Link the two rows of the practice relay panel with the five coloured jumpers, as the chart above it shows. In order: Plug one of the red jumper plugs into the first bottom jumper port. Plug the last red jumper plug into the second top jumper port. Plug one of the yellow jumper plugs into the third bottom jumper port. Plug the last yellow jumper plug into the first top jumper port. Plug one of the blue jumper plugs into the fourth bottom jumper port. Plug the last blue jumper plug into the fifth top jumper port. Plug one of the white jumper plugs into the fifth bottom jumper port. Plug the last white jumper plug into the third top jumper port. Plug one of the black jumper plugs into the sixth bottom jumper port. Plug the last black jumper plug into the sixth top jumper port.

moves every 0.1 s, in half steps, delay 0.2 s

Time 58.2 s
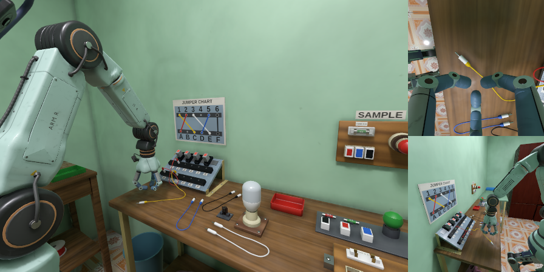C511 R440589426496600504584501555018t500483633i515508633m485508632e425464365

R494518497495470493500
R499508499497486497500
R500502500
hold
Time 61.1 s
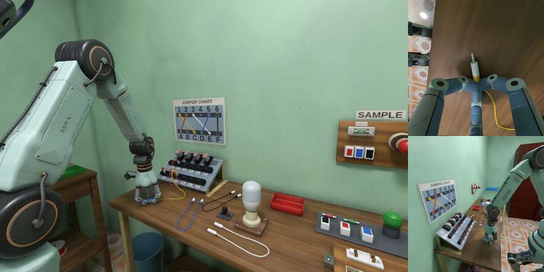C511 R439601426500600501569499572000t500496633i507506634m494504634e427469374

R504446528496522480500t500510492i484489487m514491487
R506440538499530475500
R509440549500534470500
R511440559501536469500t500511491
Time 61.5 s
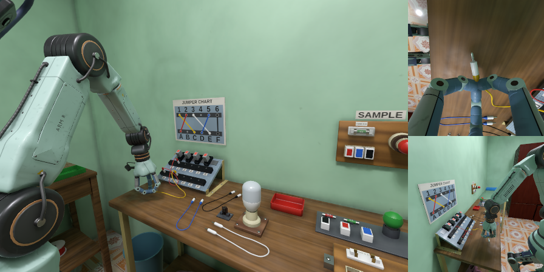C511 R440590431514599498579490560000t500495634i507505635m494504634e423467371

R513446566503538467500t500513489i481488483m517490483
R514450567507536466500t500515487i479487480m520488480
R516456571508534464500t500517485i477486476m522487477
R516460574511534464500t500518483i475485473m524486474
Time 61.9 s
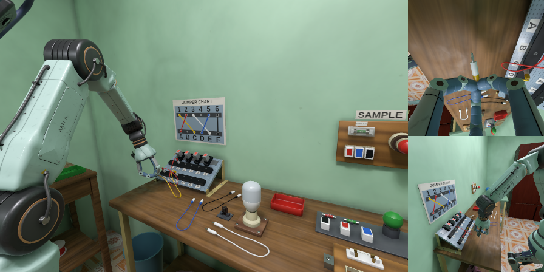C511 R444577445537593493587468536000t500496634i507505634m494504634e419470377

R519466577514532464500t500520481i473483470m525485470
R519472577514530464500i472483469m526484469
R519482580517530464500
R522490583518528462500
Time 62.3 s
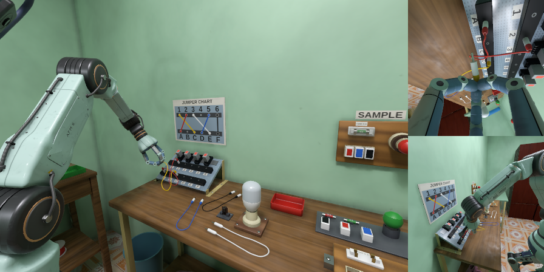C511 R449568462559580489581442511000t500496633i507505634m494504634e416480391

R519506569518524465500
R517518553518522468500
R513524536516516474500
R507524520512510481500
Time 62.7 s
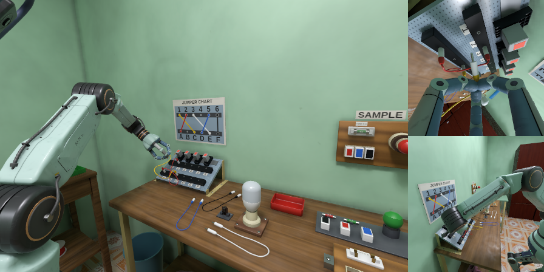C511 R454569478576563484561422485000t500496633i507505634m494504634e412497405

R505516507507504490500t500519482i474484471m525485472
R501506501t500516486i478486478m521487478
Rt500513490i482488484m517490484
Rt500511492i484490487m515491487
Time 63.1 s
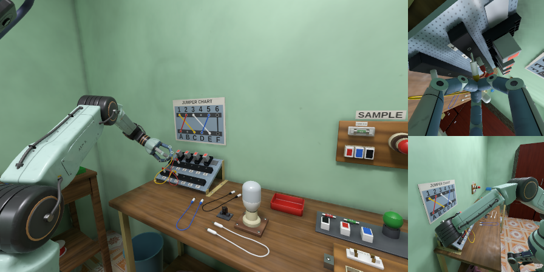C511 R455571480580558484555419480000t500496633i507505634m494504634e411502409

Ri484490486
Rt500511491
R500500500501500499500
R500504503
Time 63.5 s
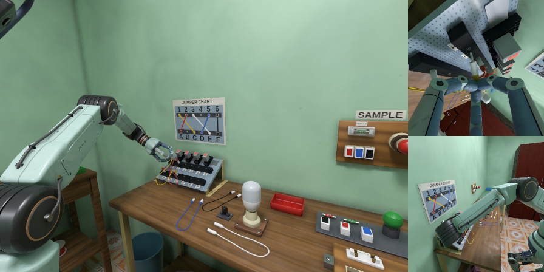C511 R455571479580558485555419480000t500495634i507505635m494503634e411502409

R499506504
R503508503
R506510500
R508508497
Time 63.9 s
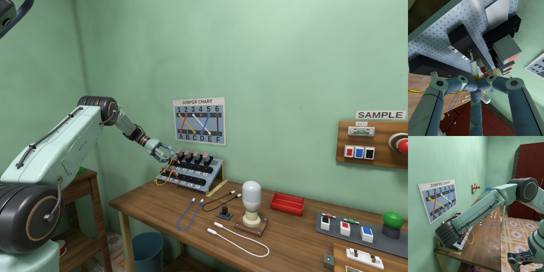C511 R455573480580558485555419479000t500495634i507505635m494503634e410503409

R508506497
R508506497
R508506497
R506506500
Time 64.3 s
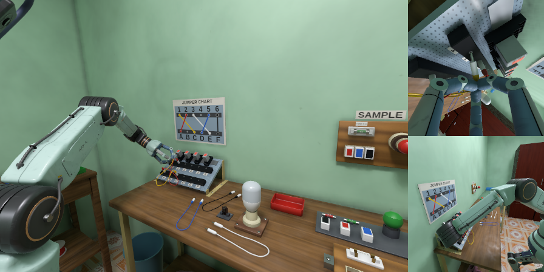C511 R457574479580558485555419480000t500495634i507505635m494503634e411503409

R503504503
R499502504497496503500
R497496506493492505500
R493490507492486506500
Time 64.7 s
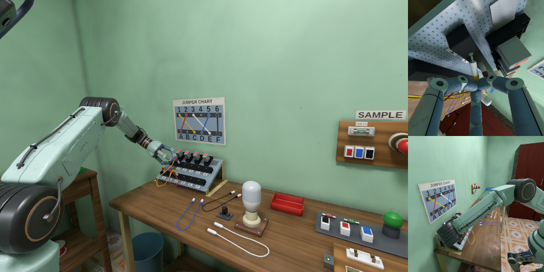C511 R457575480580558485555419481000t500495634i507505635m494504634e412504409

R489488512489482509500t500513489i481488483m518490483
R489488515486478512500t500515487i479487479m520488480
R491488516486476512500t500517485i477486476m522487477
R492492517486478512500t500519483i475485473m524486473
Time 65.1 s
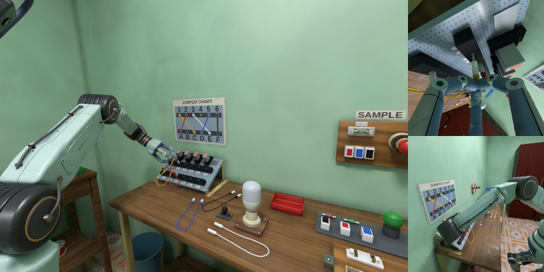C511 R456572482577563491562422495000t500495634i507505635m494504634e412500408

R492494520486478512500t500520481i473484470m526485470
R494498516489482509500t500521480i472483468m526484468
hold
Rm526484469
